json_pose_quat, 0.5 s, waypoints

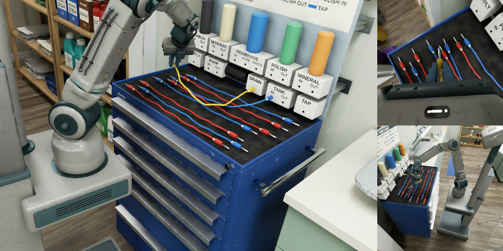R 515 188 114, 17 47 -86, 94 -33 0, 14. Base. Camera -207 -839 588, 54 67 -51, 81 -58 8
{"arm": {"position": [0.515, 0.188, 0.114], "rotation": [0.151, -0.787, -0.559, -0.213], "gripper": 0.014}, "base": [0.000, 0.000, 0.000]}

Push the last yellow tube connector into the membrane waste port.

{"arm": {"position": [0.597, 0.070, 0.126], "rotation": [0.079, -0.922, -0.291, -0.244], "gripper": 0.000}}
